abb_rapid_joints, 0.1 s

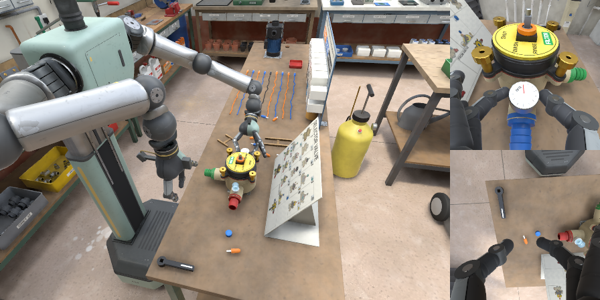R joints 112 59 -109 121 -84 9 60, 452 -299 289, 1 0 -100, -1 100 0, 32, tips 0 -26 145, 23 98 133, 0 24 147, -23 103 129. L joints 51 33 -61 56 -66 32 99, 582 102 112, -3 -88 -48, -100 4 0, 40, tips 0 29 144, 23 -87 140, 0 -29 147, -23 -89 140. Torso joints 819. Base. Camera 723 -735 857, -20 73 -65, 97 23 -5
T_ROB_R: MoveAbsJ [112.4,58.8,-109.3,120.6,-83.7,9.3,59.8], vmax, fine, tool0;
T_ROB_R: g_MoveTo 32.1;
T_ROB_R: Set_thumb [0.0,-25.6,144.8];
T_ROB_R: Set_index [23.0,97.9,133.3];
T_ROB_R: Set_middle [0.0,24.2,146.7];
T_ROB_R: Set_ring [-23.0,102.8,129.0];
T_ROB_L: MoveAbsJ [50.9,33.3,-60.9,56.3,-66.0,31.9,98.7], vmax, fine, tool0;
T_ROB_L: g_MoveTo 40.2;
T_ROB_L: Set_thumb [0.0,28.7,144.4];
T_ROB_L: Set_index [23.0,-87.1,140.4];
T_ROB_L: Set_middle [0.0,-29.2,146.7];
T_ROB_L: Set_ring [-23.0,-89.2,139.6];
Set_torso [819.3];
Set_base [0.0,0.0,0.0];

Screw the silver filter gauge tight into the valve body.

T_ROB_R: MoveAbsJ [112.4,58.8,-109.3,120.5,-83.7,9.3,59.6], vmax, fine, tool0;
T_ROB_R: g_MoveTo 32.2;
T_ROB_R: Set_thumb [0.0,-25.4,144.6];
T_ROB_R: Set_index [23.0,102.5,128.6];
T_ROB_R: Set_middle [0.0,23.9,146.7];
T_ROB_R: Set_ring [-23.0,102.1,129.2];
T_ROB_L: MoveAbsJ [40.0,38.4,-50.3,71.1,-57.1,21.9,110.2], vmax, fine, tool0;
T_ROB_L: g_MoveTo 42.6;
T_ROB_L: Set_thumb [0.0,29.5,144.0];
T_ROB_L: Set_index [23.0,-87.8,140.1];
T_ROB_L: Set_middle [0.0,-30.7,146.7];
T_ROB_L: Set_ring [-23.0,-88.4,139.8];
Set_base [0.1,0.2,0.0];
